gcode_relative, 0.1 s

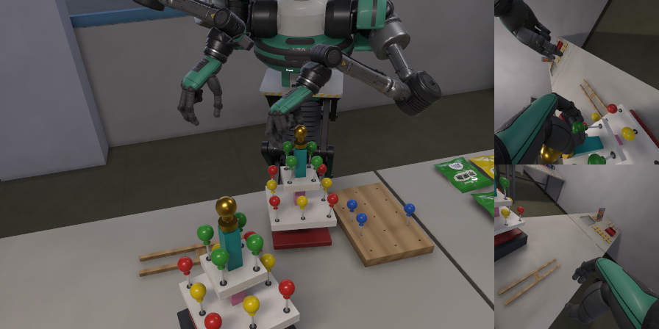R 507 -189 323, 6 6 -100, 70 -71 0, 45, tips 15 17 125, 23 77 125, 7 77 125, -10 41 66, -22 39 59. L 506 10 258, 33 12 -94, -36 93 0, 16, tips 15 -31 124, 24 -58 125, 6 -64 125, -10 -43 56, -22 -42 51. Base. Camera 1322 111 754, -80 -20 -56, -21 98 -6

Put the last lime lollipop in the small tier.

T1 G91 G1 X0.0 Y0.0 Z0.0 A0.0 B0.0 C0.0 S45.0
T2 G91 G1 X-2.1 Y-0.3 Z-2.9 A0.4 B-0.7 C0.0 S0.6
T2 M100 (thumb) 0.0 2.0 1.0
T2 M100 (index) 0.0 -1.9 0.9
T2 M100 (middle) 0.0 -1.0 0.5
